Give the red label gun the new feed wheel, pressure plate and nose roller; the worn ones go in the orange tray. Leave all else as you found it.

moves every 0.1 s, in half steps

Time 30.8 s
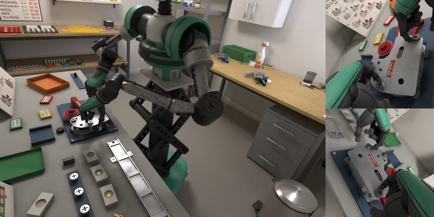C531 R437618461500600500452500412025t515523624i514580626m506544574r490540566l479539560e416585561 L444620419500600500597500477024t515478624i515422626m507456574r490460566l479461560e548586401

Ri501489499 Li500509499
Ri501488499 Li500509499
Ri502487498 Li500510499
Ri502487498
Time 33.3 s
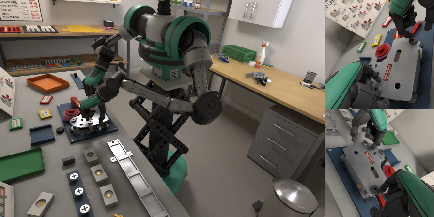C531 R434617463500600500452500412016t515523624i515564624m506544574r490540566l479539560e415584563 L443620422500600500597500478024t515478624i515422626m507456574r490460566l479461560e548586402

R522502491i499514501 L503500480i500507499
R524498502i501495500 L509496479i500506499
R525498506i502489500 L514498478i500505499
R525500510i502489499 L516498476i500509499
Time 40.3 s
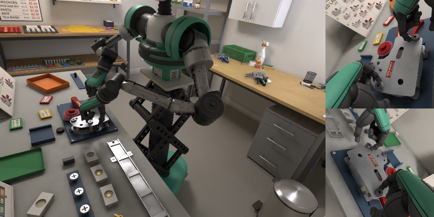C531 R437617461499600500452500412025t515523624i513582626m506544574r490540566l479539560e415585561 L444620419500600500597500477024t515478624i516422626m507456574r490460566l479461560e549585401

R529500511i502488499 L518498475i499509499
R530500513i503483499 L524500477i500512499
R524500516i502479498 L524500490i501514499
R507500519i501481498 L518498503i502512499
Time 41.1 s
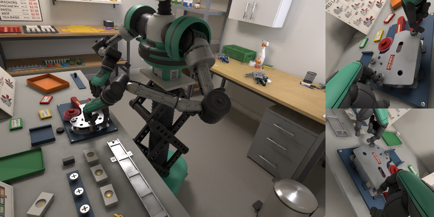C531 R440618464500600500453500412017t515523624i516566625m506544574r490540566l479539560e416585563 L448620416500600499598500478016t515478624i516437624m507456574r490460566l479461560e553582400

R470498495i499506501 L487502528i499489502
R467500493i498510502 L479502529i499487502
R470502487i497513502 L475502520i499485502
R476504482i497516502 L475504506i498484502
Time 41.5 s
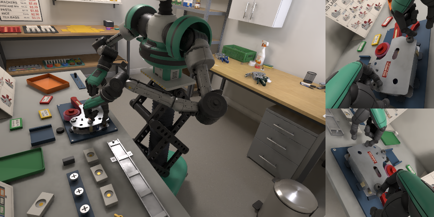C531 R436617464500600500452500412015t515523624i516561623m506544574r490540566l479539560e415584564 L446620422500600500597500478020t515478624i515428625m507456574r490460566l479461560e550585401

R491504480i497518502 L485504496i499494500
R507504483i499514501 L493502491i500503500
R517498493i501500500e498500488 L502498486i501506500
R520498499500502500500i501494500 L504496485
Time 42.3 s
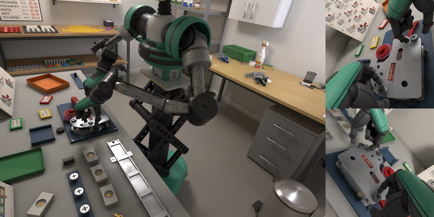C531 R435618458500600500441501419020t515523624i515571625m506544574r490540566l479539560e416586556 L440620419501600500594499466020t515478624i515429625m507456574r490460566l479461560e543586401

R498498500500502502500i500500501
hold
Ri500501500
hold
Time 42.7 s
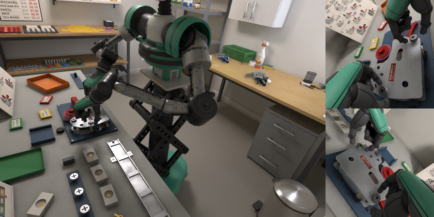C531 R435617458500600500440500420020t515523624i515571626m506544574r490540566l479539560e416587556 L440620419500600500594500465020t515478624i515429625m507456574r490460566l479461560e543586401

hold
R500502498 L500500498
R498502498 L500500498
hold
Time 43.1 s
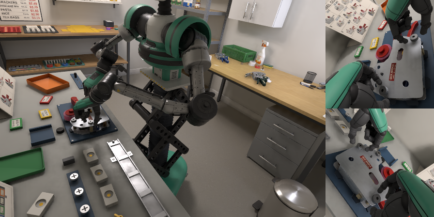C531 R435618457500600500440500420020t515523624i515571625m506544574r490540566l479539560e416587555 L439620418500600500594500465020t515478624i515429625m507456574r490460566l479461560e543586401

hold
hold
Rt500504500i500496500 Lt500495500i500504500
Rt500510500i500490500 Lt500490500i500510500
Rt500502500i500498500 Lt500497499i500503499
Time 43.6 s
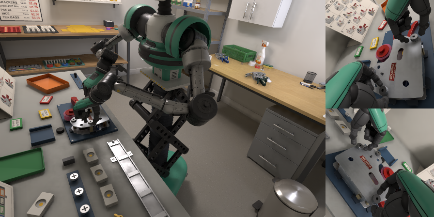C531 R434618457500600500440500420011t515529624i515565625m506544574r490540566l479539560e416587555 L439620418500600500594500465011t515472624i515435625m507456574r490460566l479461560e543586401

Rt501507498i501493498m500500498r500500498l500500498 Lt500499500i500501500
Rt500502500i500496500m499500500r499500500l500499500 Lt500497500i500503500
Ri500498501m500500501r500500501 Lt500497501i500503501
Rt500499500i500501500m500500501r500500501 Lt500496500i500504500
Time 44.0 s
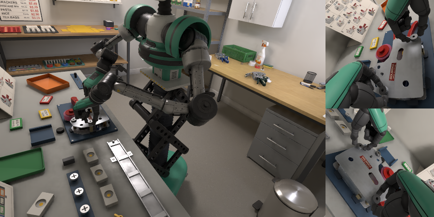C531 R434618457500600500440500420009t515530624i516564626m506544574r490540566l479538560e416587555 L439620418500600500594500465009t515470625i515437626m507456574r490460566l479461560e543586401

Rt501506498i501495498m500500498r500500498l500501498 Lt500496499i500504499
Rt501511497i501490496m500500497r500500497l501500497 Lt500491497i501509497m500500497r500500497l500500498
Ri501490497m500500497r500500497l501500497 Lt501487495i502513495
R500498500500492500500t501511497i502489497m500500497r500500497l501500497 L500500500500494500500m500500497r500500497l501500497
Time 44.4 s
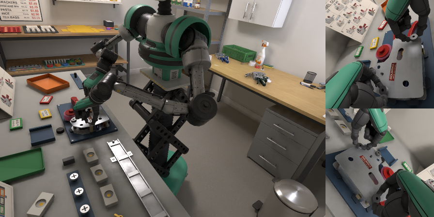C531 R434618457500600500441500420006t515532623i516562624m506544571r490540563l479539557e416587556 L439620418500600500594499465006t514468624i516439625m507456571r490460563l479461558e543586401

R500498500500478498500t501511497i502489497m500500497r500500497 L500498500500478500500t502490498i501508498m500500497r500500497
R500496500500466498500i501488497m500500497r500500497l500500498 L502496500500464500500t502494499i501504499m500500497l501499497
R500496500500460500500t502512497i501488496m500500497r500500497l500500498 L502496500500458500500m500500497r500500497
R500496500498460500500m500500497l500500498 L502498500500458500500i501506499m500500497l500500498
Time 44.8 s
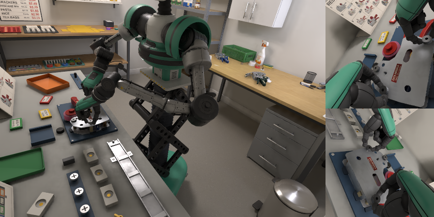C531 R434617457499600501458500409006t515532624i515562625m506544568r490540559l479539554e414584559 L440620418501600500599499485007t515469624i516438625m507456568r490460560l479460555e544587402

R500496500498460498500 L500498500500460500500t501492498i501508498m500500497r500499498l500500498
R500494500500460498500m500500497r500501498l500501499 L500496502498460500500t501490497i501509497m500500497r499499498
R500494500500458498500 L500496502498458500500t501489497i501510497l500499498
R498496500500466500500 L502498500500466500500t502487496i502511496m500499498r500499498
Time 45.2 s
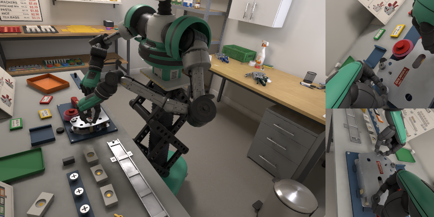C531 R434617457500600501490501401006t516532624i515562625m506544564r491541557l479540552e412580562 L440619418501600500598499517006t515469624i515439625m507456564r490459558l479460552e544590404

R498498500498482500500t500512496m500501498r499501499l500501499 L502498500500482500500t502486496i502512496l500499499
Lt502488497i501510497r500499499l500499499
Lt502493498i501506498r499499499
Rr500502499l500501499 Lt502495499i501505499
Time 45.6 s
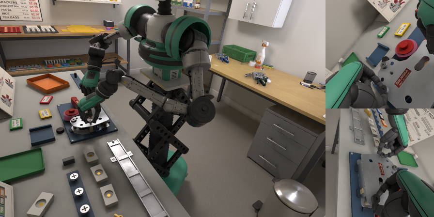C531 R434617457500600500494500400006t515532624i515562625m506545562r490541556l478541551e412579563 L440619418501600500598499522006t516468624i516438625m507455563r490458556l478459551e543591405

Lt501495499m500500501r500500501l500500501
hold
R502500502
hold
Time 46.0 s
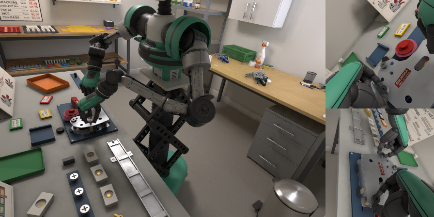C531 R434617457500600500494500400006t515532624i515562625m506545562r490543556l478542551e412579563 L440619418501600500598499522007t516469624i516438625m507455564r490458557l478459552e543591405

hold
hold
R498476500e491486494 L500480500m500501501
R486456498500502500500 L496460499
R450460494500506500500 L478452497
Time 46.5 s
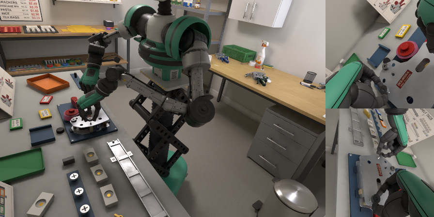C531 R433613457499600500494500400006t515532624i515562625m506545562r490543556l478542551e410577563 L440616418501600500598499522007t516469624i516438625m507456565r490458557l478459552e542591404

R414482491500508500500 L455462491500502500500
R390496489500508500500 L426478484500504500500
R386500490500508500500 L406492479500506500500
R386502490500510500500 L397498476t500493498
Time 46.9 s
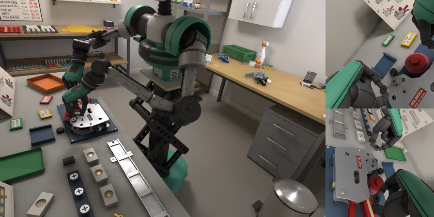C531 R414611455500600501488501401006t515532624i515562625m506545562r490543556l478542551e409573564 L426611415501600500598499519006t516469624i516438625m507456565r490458557l478459552e527591404

R394510491500510500500 L395498475500504500500t501492498i501508498
R422538494498508500500 L395498475500504502500t501491497i501509497m499499499r500499499
R454564497498508502500 L398502478500504502500t501489497i501511496l500500499
R484570501500506502500 L410522480500504502500t501488497i501512496m500499498
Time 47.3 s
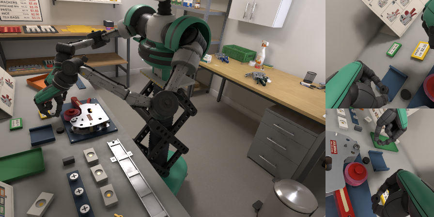C531 R398616454501600500483500401006t515532624i515562625m506545562r490543556l478542551e409574563 L407611411502600501599498517006t516468624i516439625m506455564r490457557l478459552e508588408

R498560502500506502500e508514501 L428544483498504502500t501487496i502513496
R502544500 L455568487498504502500r500500499
R502528500 L481578493
R502512500 L496574497499502504500t502487496
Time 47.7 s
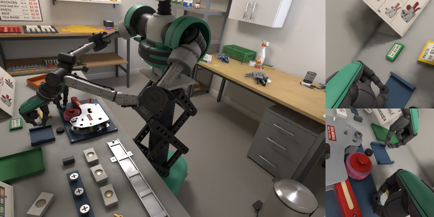C531 R397627454500600500480500402006t515532624i515562625m506545562r490543556l478542551e411577563 L394623409502600500599498514006t515468624i515439625m507455563r490457556l478459551e500587412

L502558500
L502540500500502502500t502490497i502511496
L502528500t501494499i501506498
Lt501495499i501505499m500500501r500500501
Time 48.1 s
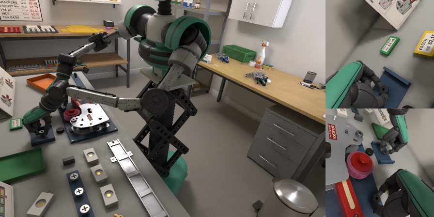C531 R397628454500600500480500402006t515532624i515562625m506545562r490543556l478542551e411577563 L394632409501600500599499512006t516468624i516439625m507455563r490457556l478459551e502590414

Lt500495499l501500501
Lm500501502
R500500500 L500502500r500500501
Rt500509498i501491498 Lt500496499i500504499
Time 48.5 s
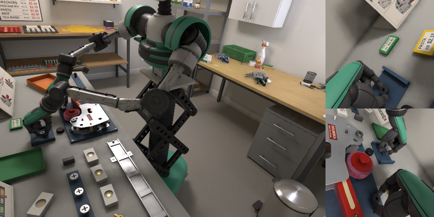C531 R397628454500600500480500402006t515532624i515562625m506545562r490543556l478542551e411577563 L394632409500600500599500512006t515469624i516439625m507456564r490457557l478459552e502590414

Rt500503499i500497499 L500500500t500498500i500501500m500499499
Rt500499500i500501500 Lt500501500i500499500r500500499
Rt500499500 L500498498i500498500
Rt500498500i500501500 L500496498t501501500i500497500
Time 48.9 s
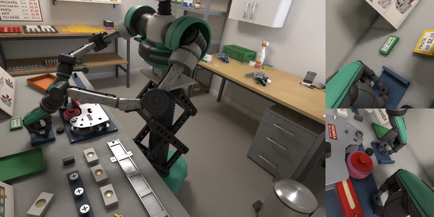C531 R397628454500600500480500402009t515530624i515564625m506545562r490543556l478542551e411577563 L394632409500600500599500512009t515471625i516438625m507455564r490457557l478459552e502590414

Rt500498500i500502500 L500494500t501502500i500497500
Rt500496500i500504500 L500490502t500505500i500494500m500501502r500501501l500501501
Ri500503500m500500502r500499501l500499501 L500484500t500505500m500500502r500502503l500500503
Rt501497500i500503500m500499506r500499502 L502476498502496498500t499504500m500502507r500503504l500500503
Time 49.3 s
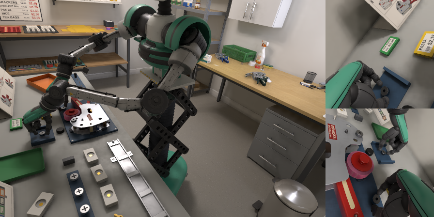C531 R397628454500600500480500402014t514527624i515567625m506545563r490543556l478541551e411577563 L394631409500600500599500512016t516475625i516432625m507455565r490458558l478459553e502590414

Rt501497500r500498506l501498505 L509464493511484494500m499501508r500501506l500501503
Ri500502500m500500506r500499504l501499504 L514454488524468488500l500501503
Rm500501504 L519450483531460485500i499500500m500500502r500499503l500500502
R500498500m500501503r500498503l501499503 L521448483533458483500m500500502r500500502l500500502
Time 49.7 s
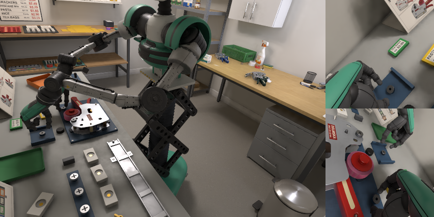C531 R397628454500600500480500402018t515524624i515570625m506544570r490541561l478540555e411577563 L397622407506599514595490530018t515476625i515430626m506457572r490459564l478460557e500587413

R500496500m500500502r500498503 L525452484533458483500
R500494500m500500502r500499503 L527454484533458483500r500500501l501501502
R502494500r500500502l500500502 L531462485533458483500
R502490500m500500502 L535468485531456483500
